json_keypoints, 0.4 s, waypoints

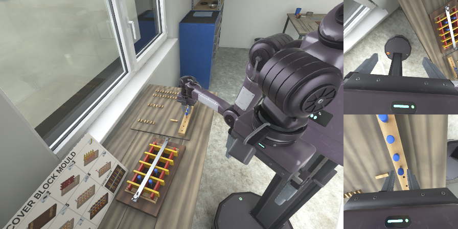R 78 -646 101, 0 0 -100, -49 87 0, 29. L 376 -24 520, 0 0 -100, 0 -100 0, 110. Base. Camera 602 56 854, -38 -64 -66, -84 55 -5
{"right": {"points": [77.8, -645.6, 221.0, 90.1, -667.0, 101.0, 66.1, -624.1, 101.0]}, "left": {"points": [375.9, -24.1, 640.2, 375.6, -88.9, 520.0, 375.6, 41.1, 520.3]}, "base": [0.0, 0.0, 0.000]}

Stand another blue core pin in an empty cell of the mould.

{"right": {"points": [79.5, -643.9, 203.3, 91.3, -666.1, 83.4, 67.2, -623.3, 83.2]}, "left": {"points": [376.1, -24.2, 640.1, 375.7, -89.0, 520.0, 375.7, 41.0, 520.2]}}
